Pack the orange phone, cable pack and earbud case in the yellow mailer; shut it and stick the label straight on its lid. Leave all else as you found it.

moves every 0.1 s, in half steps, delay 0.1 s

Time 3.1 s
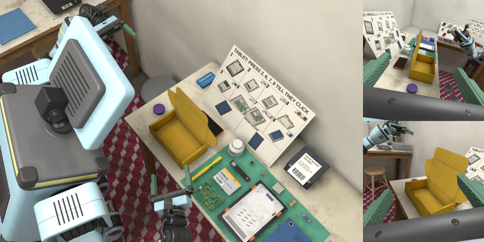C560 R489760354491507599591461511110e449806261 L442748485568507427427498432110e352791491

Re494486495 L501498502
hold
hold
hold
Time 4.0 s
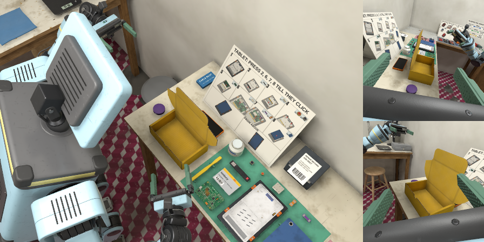C560 R489760354492507599592461510110e446804261 L442748485568507427427497432110e351790493

B497515488
B496518485
B495521482
B495525480
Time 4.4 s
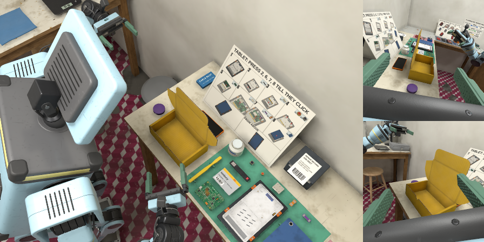C560 R484760355496507600592461506110e437804264 L443748488565507424424497435110e353790500

B494528478
B494530476
B493532474
B493533472
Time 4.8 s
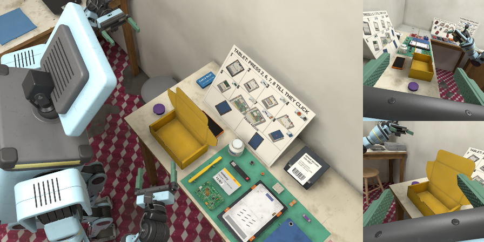C560 R476760358503507600592461500110e422804271 L444748494559507420420497441110e355790513

B493535471
B492537470
R501500502 B492538469
B492538469
